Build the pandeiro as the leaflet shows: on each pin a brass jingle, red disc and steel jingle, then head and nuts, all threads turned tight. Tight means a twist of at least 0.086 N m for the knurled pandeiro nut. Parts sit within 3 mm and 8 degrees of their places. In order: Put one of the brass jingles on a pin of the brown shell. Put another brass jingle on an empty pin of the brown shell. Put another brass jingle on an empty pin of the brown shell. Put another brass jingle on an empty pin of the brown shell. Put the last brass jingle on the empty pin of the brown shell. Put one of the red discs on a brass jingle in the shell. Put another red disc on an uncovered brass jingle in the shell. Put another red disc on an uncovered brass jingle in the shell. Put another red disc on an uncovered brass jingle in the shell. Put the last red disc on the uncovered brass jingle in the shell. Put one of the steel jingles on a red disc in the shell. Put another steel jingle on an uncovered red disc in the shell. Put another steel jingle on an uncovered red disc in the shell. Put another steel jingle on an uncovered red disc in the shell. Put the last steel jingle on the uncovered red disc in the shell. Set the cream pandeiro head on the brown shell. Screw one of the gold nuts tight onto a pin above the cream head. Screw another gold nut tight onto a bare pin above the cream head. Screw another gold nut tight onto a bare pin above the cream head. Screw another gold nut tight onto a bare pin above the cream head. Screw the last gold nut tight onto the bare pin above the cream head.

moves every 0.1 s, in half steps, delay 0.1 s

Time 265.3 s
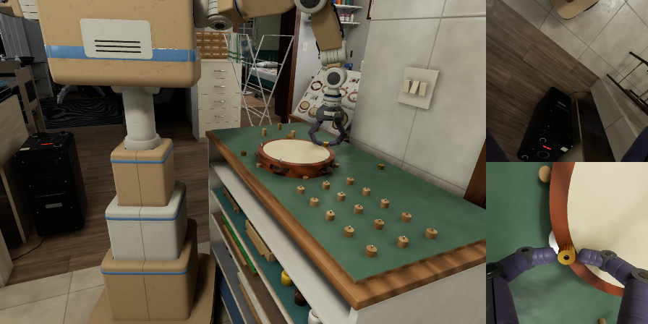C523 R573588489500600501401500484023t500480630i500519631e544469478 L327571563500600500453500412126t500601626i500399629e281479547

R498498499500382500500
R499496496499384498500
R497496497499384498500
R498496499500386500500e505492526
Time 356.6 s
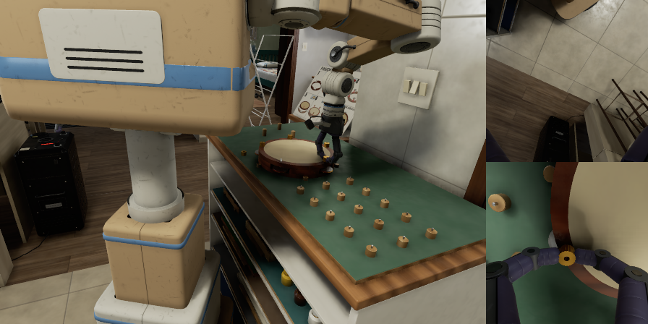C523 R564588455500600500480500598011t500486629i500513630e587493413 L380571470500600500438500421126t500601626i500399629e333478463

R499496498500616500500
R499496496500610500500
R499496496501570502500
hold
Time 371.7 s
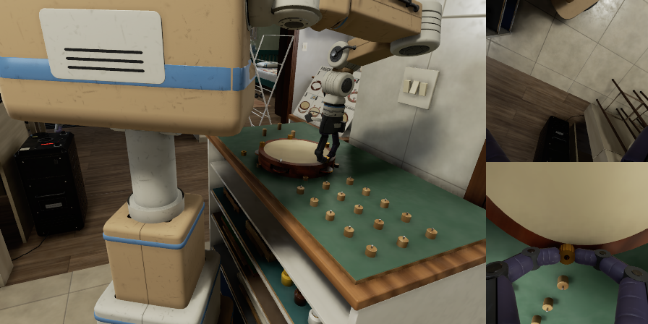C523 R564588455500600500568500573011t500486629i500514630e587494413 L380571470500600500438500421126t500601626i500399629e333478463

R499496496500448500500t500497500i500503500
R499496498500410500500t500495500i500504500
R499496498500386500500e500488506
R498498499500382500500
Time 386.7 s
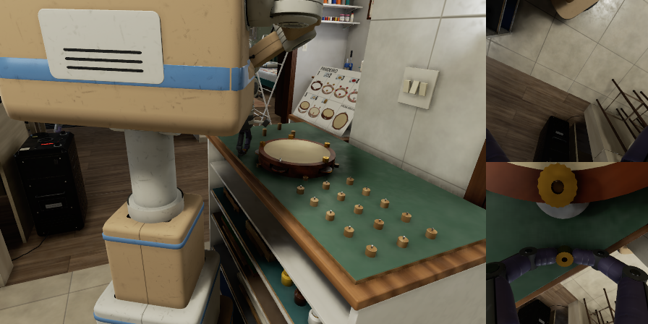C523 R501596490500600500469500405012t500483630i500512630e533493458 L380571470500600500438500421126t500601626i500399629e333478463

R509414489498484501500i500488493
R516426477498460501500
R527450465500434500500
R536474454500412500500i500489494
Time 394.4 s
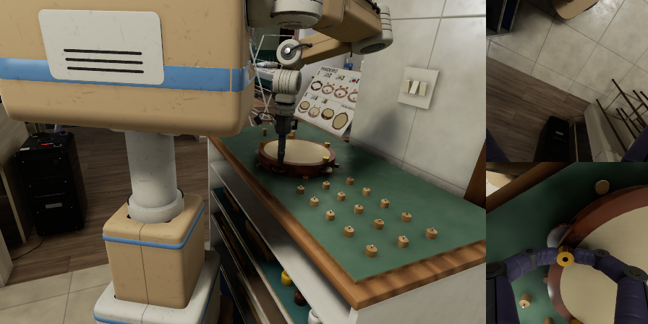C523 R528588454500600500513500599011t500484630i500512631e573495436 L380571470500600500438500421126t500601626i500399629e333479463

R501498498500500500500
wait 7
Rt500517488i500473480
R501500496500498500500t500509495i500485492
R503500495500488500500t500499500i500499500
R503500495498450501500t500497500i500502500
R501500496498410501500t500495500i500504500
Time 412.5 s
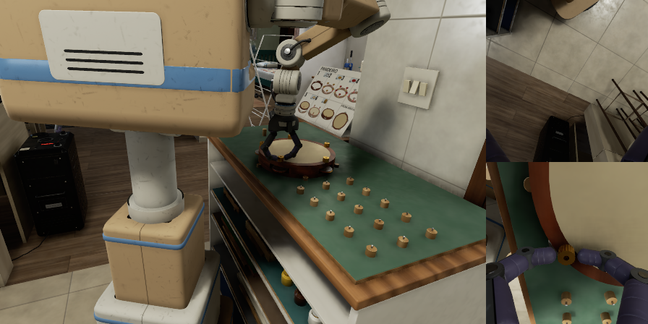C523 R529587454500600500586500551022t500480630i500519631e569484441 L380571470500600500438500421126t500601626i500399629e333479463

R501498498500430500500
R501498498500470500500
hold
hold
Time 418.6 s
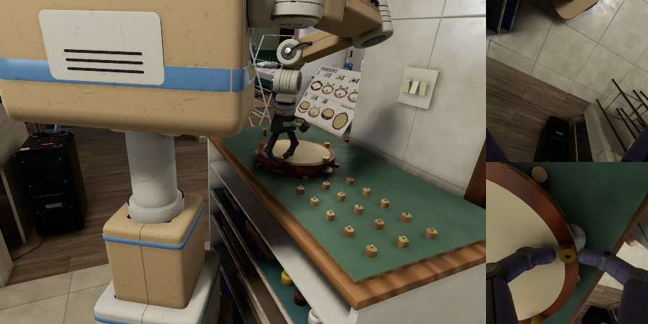C523 R529587453500600499430499429022t500480630i500518631e572491437 L380571470500600500438500421126t500601626i500399629e333479463

R501498498500384500500e499490504
R501498498502382501500
R499498498502382501500
R499498498500382500500e494488508
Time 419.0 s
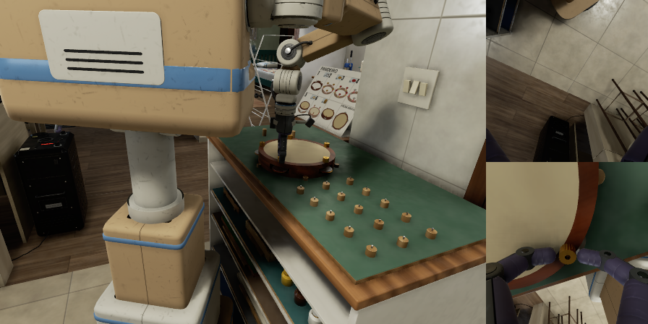C523 R529587453500600500504500400022t500480630i500518631e572490438 L380571470500600500438500421126t500601626i500399629e333479463

R499498498500382500500
R499496498500380500500
R501498496500384500500
R499496498500382500500e496486507
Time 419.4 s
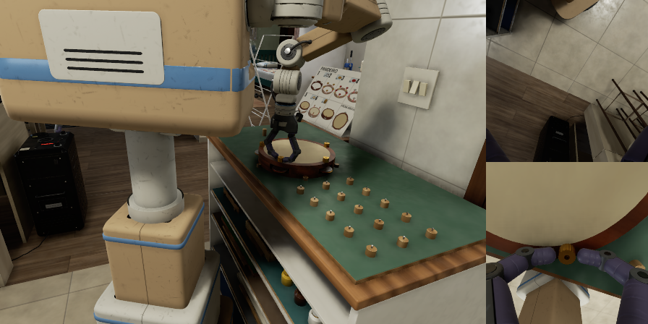C523 R529587453500600499582500443022t500480630i500518631e571487439 L380571470500600500438500421126t500601626i500399629e333479463

R499498498501382502500
R499498498501384502500
R501498498500382500500
R501496498502382499500e490486507
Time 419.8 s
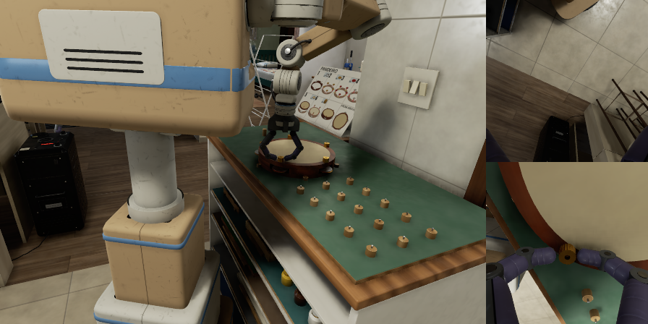C523 R529587453500600499597500522022t500480630i500518631e570485440 L380571470500600500438500421126t500601626i500399629e333479463

R501498498500384500500
R499498498501392502500
R499498498501430502500
R501498498500468500500
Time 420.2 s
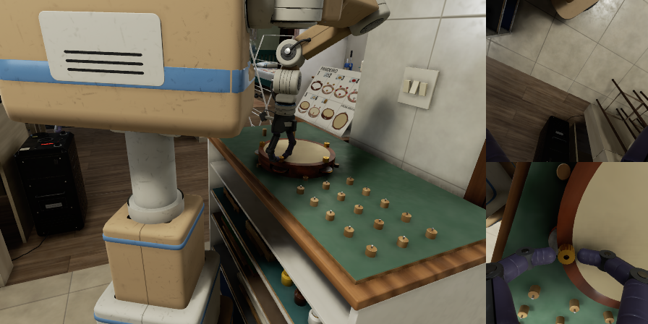C523 R529587453500600500560500580022t500480630i500518631e569483441 L380571470500600500438500421126t500601626i500399629e333479463

R501498498
hold
hold
hold
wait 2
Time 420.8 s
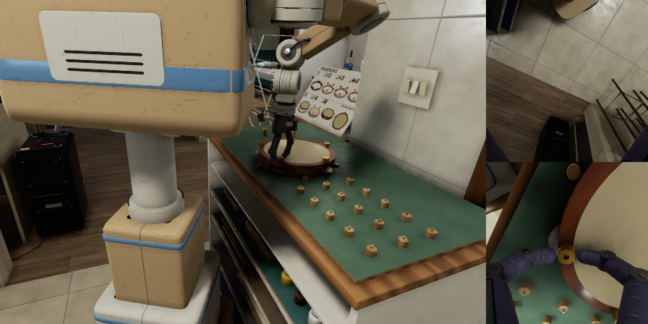C523 R529587453500600500557500582022t500480630i500518631e569483441 L380571470500600500438500421126t500601626i500399629e333479463

hold
R501500496500504500500t500506501i500495500
R501500496500506500500
R501498496500510500500t500505500i500495500
R501498498500518500500t500499499i500499499
R501498498500554500500t500505495i500488493
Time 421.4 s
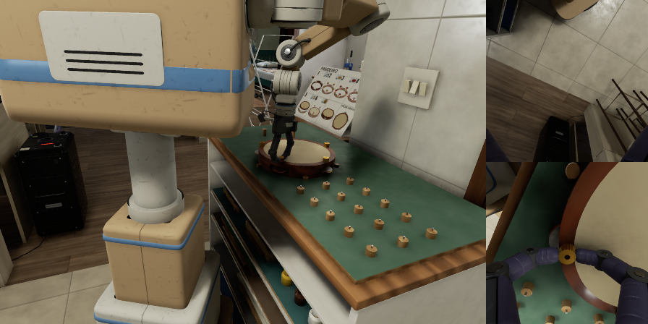C523 R529588453500600500561500580014t500485631i500515631e569484441 L380571470500600500438500421126t500601626i500399629e333479463

R501498498500590500500t500513491i500479485
R499498498502612499500t500517489i500474481e504504499
R499496498502616499500
R499496498500616500500t500518489i500474481
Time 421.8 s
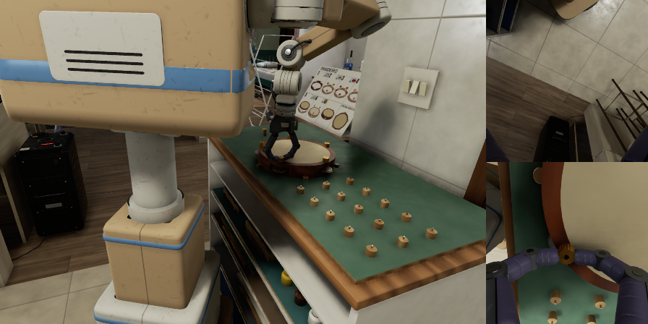C523 R529588453500600500596500528011t500485629i500513630e570485440 L380571470500600500438500421126t500601626i500399629e333479463

R501496498500614500500
R501496498500616500500
R502498499500616500500
R502498499500618500500e499508498
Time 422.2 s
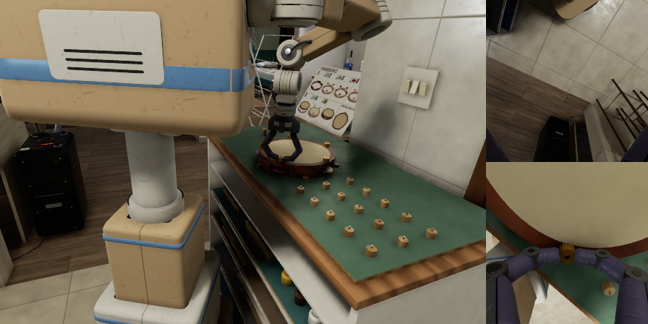C523 R529588453500600500586500449011t500486629i500513630e571488439 L380571470500600500438500421126t500601626i500399629e333479463

R501498498502616499500
R501498498502614499500
R501498498500614500500
R501498498498616501500e502502499
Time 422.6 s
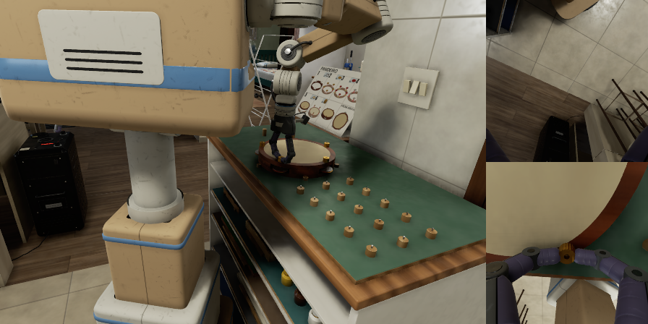C523 R529588453500600500522500402011t500486629i500513630e572490438 L380571470500600500438500421126t500601626i500399629e333479463

R501498498500614500500
R501498498500600500500
R501496498500586500500
R501496498500578500500
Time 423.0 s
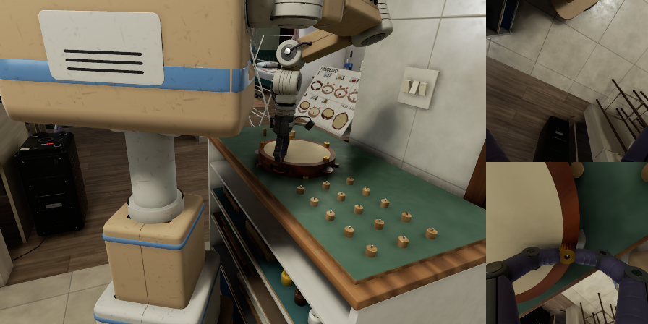C523 R529588453500600500457500410011t500486629i500514630e572490438 L380571470500600500438500421126t500601626i500399629e333479463

R501498498500574500500
R501498498500574500500
R501496496500574500500
R501496496500572500500e500500500
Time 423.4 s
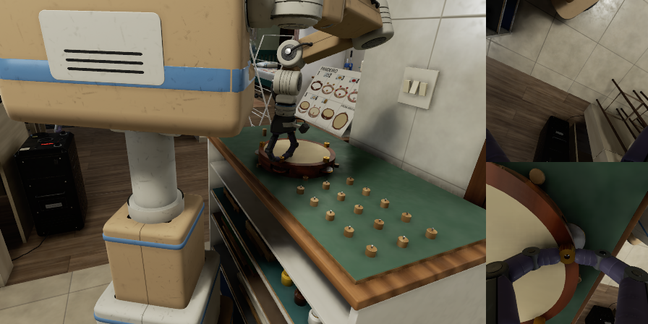C523 R529588453500600500416500445011t500486629i500514630e573492437 L380571470500600500438500421126t500601626i500399629e333479463

R501498496500572500500
R501498496500574500500
R499496496500574500500
R499496496500574500500
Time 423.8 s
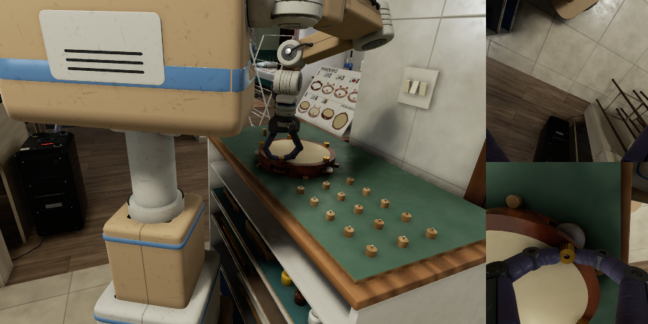C523 R529588453500600500400500500011t500486629i500514630e573493436 L380571470500600500438500421126t500601626i500399629e333479463

R499498496500574500500
R499496496500574500500
R499496496500574500500e498502501
R501498498500574500500
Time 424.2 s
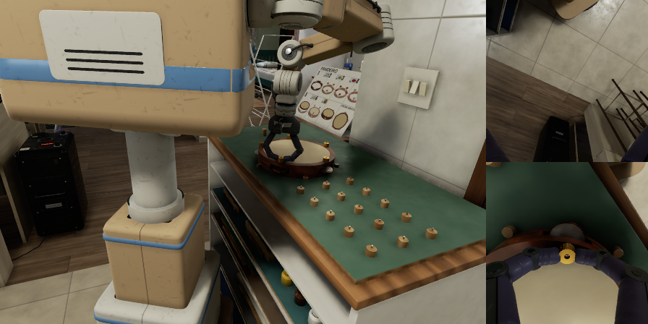C523 R529588453500600500410500544011t500486629i500514631e573494436 L380571470500600500438500421126t500601626i500399629e333479463

R501496498500572500500
R499498498500488500500
R499498498
hold
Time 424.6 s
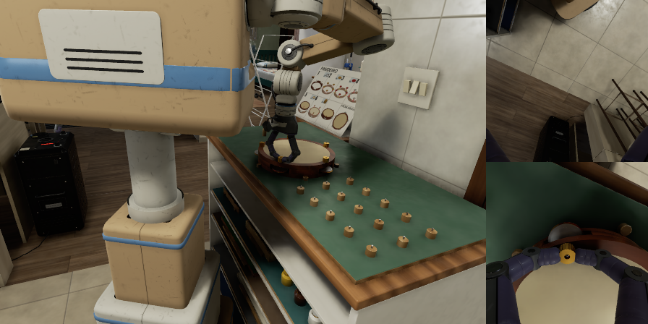C523 R529588453500600500428500570011t500486629i500514630e573495435 L380571470500600500438500421126t500601626i500399629e333479463

hold
hold
R499498498500514500500
R499498498500526500500
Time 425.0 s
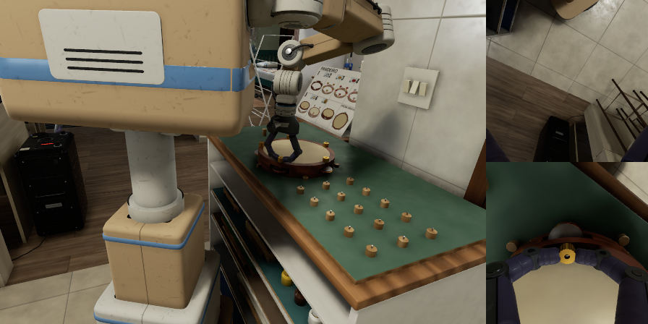C523 R529588453499600500422500562011t500486629i500514630e573495435 L380571470500600500438500421126t500601626i500399629e333479463

R499498498500534500500
R499498498500534500500
R501498498500524500500
hold
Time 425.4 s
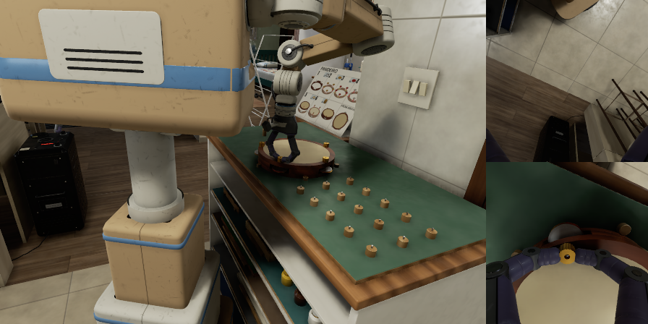C523 R529588453499600500437500578011t500486629i500514630e573496435 L380571470500600500438500421126t500601626i500399629e333479463

hold
hold
Rt500510494i500482489
Rt500502499i500496499
Rt500498500i500501500
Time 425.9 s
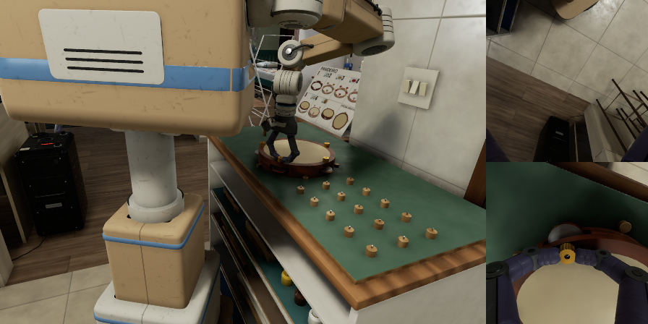C523 R529588453499600500438499579011t500486629i500514631e574496435 L380571470500600500438500421126t500601626i500399629e333479463

Rt500496500i500504500
Rt500492501i500508500
R499498498t500481502i500521501
Rt500481507i500522507
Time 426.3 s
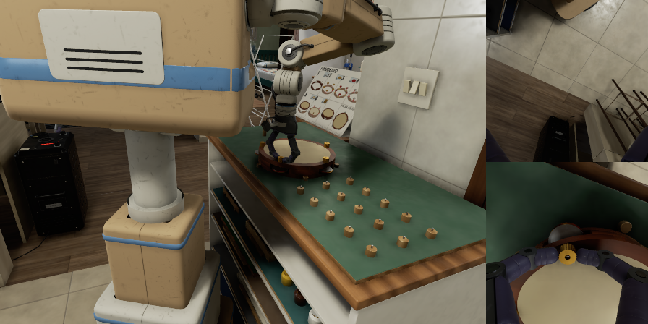C523 R529588453499600500439500579024t500479630i500520631e574496435 L380571470500600500438500421126t500601626i500399629e333479463

Rt500486507i500515507
Rt500491506i500508506
Ri500507505
Rt500493503i500508504
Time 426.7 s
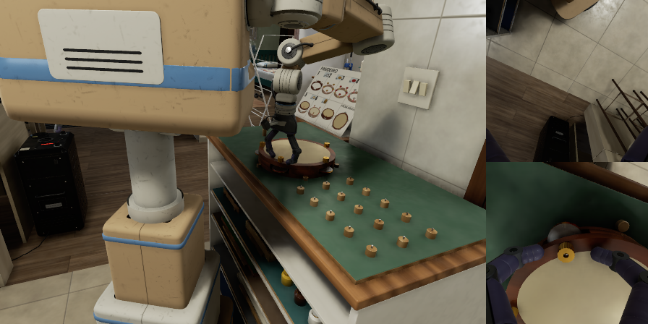C523 R529587453499600500439499579051t500466635i500534636e574495435 L380571470500600500438500421126t500601626i500399629e333479463

Rt500497501i500509504
Rt500501500
Ri500510505
Ri500510505
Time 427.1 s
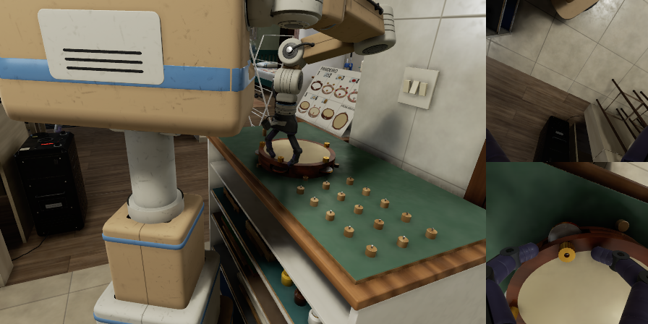C523 R529587453499600501439499579057t500461638i500535637e574495434 L380571470500600500438500421126t500601626i500399629e333479463

Ri500511505
R501502498i500512505e489494512
R501490498i500513504e491480513
R501478498i500513504e493470512
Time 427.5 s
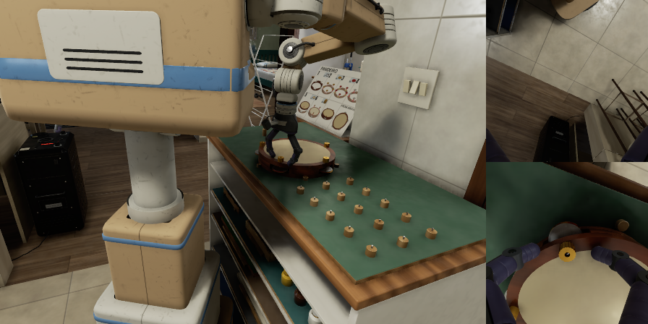C523 R529586453499600501439498579057t500462638i500535638e574494434 L380571470500600500438500421126t500601626i500399629e333479463

R503464495e497462509
R517458487i500496498e507454496
R545466474i500492497e530460466
R570480463i500492497
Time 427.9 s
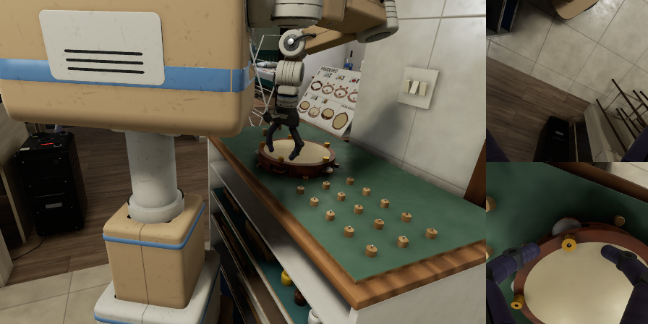C523 R531580452499600500439499579066t500462638i500544641e577485433 L380571470500600500438500421126t500601626i500399629e333479463

R595488453
R608492447499500498500
R609490445
R609490445
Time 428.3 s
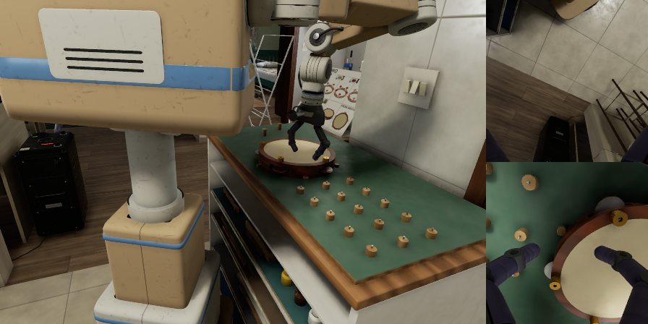C523 R548578444499600500439499579060t500462638i500539639e587484416 L380571470500600500438500421126t500601626i500399629e333479463

R607492445
R607492445
R598492450
R582492459
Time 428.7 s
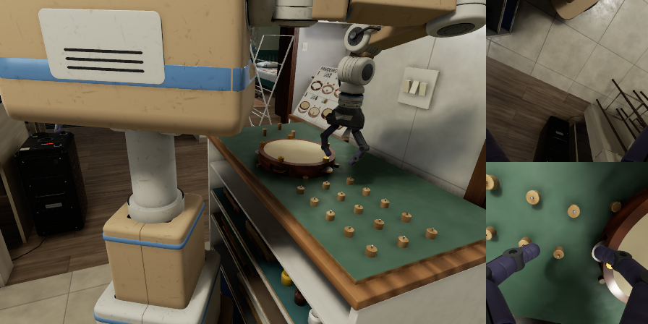C523 R572576431499600500439499579060t500462638i500538639e593485385 L380571470500600500438500421126t500601626i500399629e333479463

R554492471
R530494483
R512496492
hold
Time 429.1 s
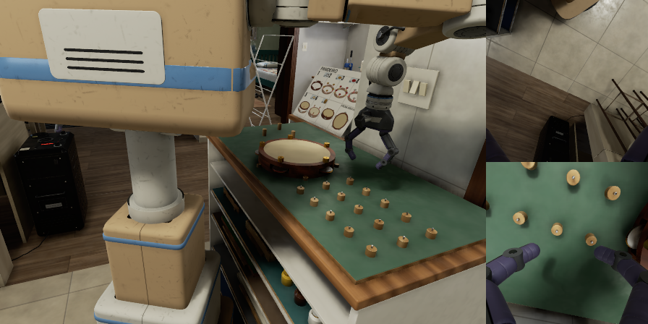C523 R583575426500600500439500579060t500462638i500538639e592485379 L381571470500600500438500421126t500601626i500399629e333479463

hold
hold
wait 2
R496496499
hold
